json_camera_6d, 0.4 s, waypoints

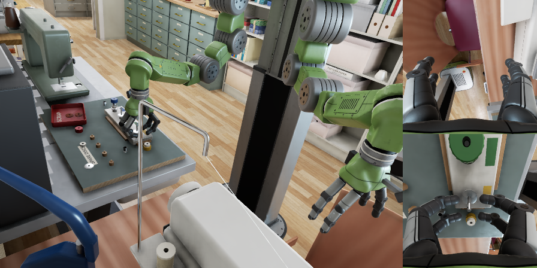R -220 1 1056, -12 84 52, 79 -24 56, 32, tips 18 -24 131, 18 24 131, -18 23 130, -18 -23 130. L 313 172 643, -12 85 52, -92 11 -38, 126, tips 18 74 147, 18 -74 147, -18 -74 147, -18 74 147. Base. Camera 625, 12 -85 -52
{"right": {"position": [-0.220, 0.001, 1.056], "rotation": [-0.602, -0.478, 0.640, 0.790, -0.240, 0.564], "gripper": 0.032, "thumb": [0.018, -0.024, 0.131], "index": [0.018, 0.024, 0.131], "middle": [-0.018, 0.023, 0.130], "ring": [-0.018, -0.023, 0.130]}, "left": {"position": [0.313, 0.172, 0.643], "rotation": [0.376, 0.521, -0.766, -0.919, 0.106, -0.379], "gripper": 0.126, "thumb": [0.018, 0.074, 0.147], "index": [0.018, -0.074, 0.147], "middle": [-0.018, -0.074, 0.147], "ring": [-0.018, 0.074, 0.147]}, "base": [0.000, 0.000, 0.000]}

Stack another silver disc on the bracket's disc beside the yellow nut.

{"right": {"position": [-0.217, -0.034, 1.031], "rotation": [-0.605, -0.477, 0.637, 0.788, -0.241, 0.567], "gripper": 0.032, "thumb": [0.018, -0.024, 0.131], "index": [0.018, 0.024, 0.130], "middle": [-0.018, 0.024, 0.130], "ring": [-0.018, -0.024, 0.130]}, "left": {"position": [0.313, 0.173, 0.643], "rotation": [0.376, 0.521, -0.766, -0.919, 0.107, -0.379], "gripper": 0.126, "thumb": [0.018, 0.074, 0.147], "index": [0.018, -0.074, 0.147], "middle": [-0.018, -0.074, 0.147], "ring": [-0.018, 0.074, 0.147]}, "base": [0.000, 0.000, 0.000]}
